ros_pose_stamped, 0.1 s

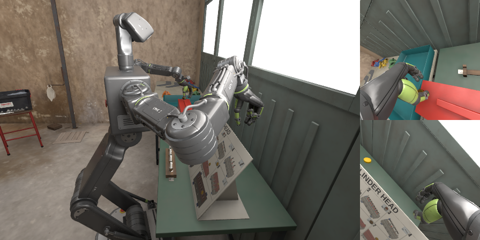R 412 -326 1136, -1 0 -100, 100 1 -1, 25, tips 15 27 124, 24 67 126, 6 67 125, -10 40 66, -21 39 60. L 483 431 1008, 1 1 -100, -90 -43 -1, 36, tips 20 -23 125, 24 -74 125, 6 -74 125, -10 -41 66, -22 -39 59. Base. Camera -23 -823 1403, 31 86 -40, 94 -33 3
right_pose: {position: {x: 0.4120, y: -0.3255, z: 1.1357}, orientation: {x: -0.705, y: -0.709, z: 0.003, w: 0.001}}
right_gripper: {position: 0.0247}
right_thumb: {thumb_x: 0.0147, thumb_y: 0.0270, thumb_z: 0.1242}
right_index: {index_x: 0.0241, index_y: 0.0667, index_z: 0.1256}
right_middle: {middle_x: 0.0061, middle_y: 0.0666, middle_z: 0.1254}
right_ring: {ring_x: -0.0099, ring_y: 0.0399, ring_z: 0.0659}
right_little: {little_x: -0.0212, little_y: 0.0388, little_z: 0.0596}
left_pose: {position: {x: 0.4827, y: 0.4308, z: 1.0080}, orientation: {x: -0.846, y: 0.533, z: -0.003, w: 0.005}}
left_gripper: {position: 0.0364}
left_thumb: {thumb_x: 0.0202, thumb_y: -0.0227, thumb_z: 0.1245}
left_index: {index_x: 0.0237, index_y: -0.0742, index_z: 0.1251}
left_middle: {middle_x: 0.0064, middle_y: -0.0739, middle_z: 0.1254}
left_ring: {ring_x: -0.0098, ring_y: -0.0405, ring_z: 0.0660}
left_little: {little_x: -0.0216, little_y: -0.0392, little_z: 0.0592}
base: {forward: 0.0000, left: 0.0000, turn_left: 0.000}

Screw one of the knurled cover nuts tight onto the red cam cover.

right_pose: {position: {x: 0.4121, y: -0.3251, z: 1.1358}, orientation: {x: -0.705, y: -0.709, z: 0.003, w: 0.001}}
right_gripper: {position: 0.0249}
right_thumb: {thumb_x: 0.0146, thumb_y: 0.0271, thumb_z: 0.1242}
right_index: {index_x: 0.0242, index_y: 0.0671, index_z: 0.1256}
right_middle: {middle_x: 0.0061, middle_y: 0.0671, middle_z: 0.1255}
right_ring: {ring_x: -0.0100, ring_y: 0.0399, ring_z: 0.0657}
right_little: {little_x: -0.0209, little_y: 0.0388, little_z: 0.0596}
left_pose: {position: {x: 0.4740, y: 0.4383, z: 1.0080}, orientation: {x: -0.846, y: 0.533, z: -0.004, w: 0.005}}
left_gripper: {position: 0.0411}
left_thumb: {thumb_x: 0.0172, thumb_y: -0.0177, thumb_z: 0.1245}
left_index: {index_x: 0.0237, index_y: -0.0743, index_z: 0.1251}
left_middle: {middle_x: 0.0065, middle_y: -0.0740, middle_z: 0.1254}
left_ring: {ring_x: -0.0098, ring_y: -0.0405, ring_z: 0.0655}
left_little: {little_x: -0.0215, little_y: -0.0391, little_z: 0.0595}
base: {forward: 0.0000, left: 0.0003, turn_left: 0.000}
